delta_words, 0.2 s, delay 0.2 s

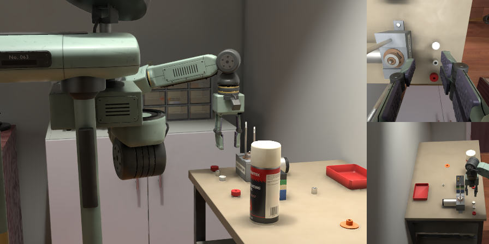R 134 367 1500, 1 100 0, -98 1 -21, 41. Base. Camera 486, 0 20 98, 100 1 0

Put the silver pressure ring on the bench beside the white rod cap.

R right 63 down 5 away 21 tipaway 0 open 1
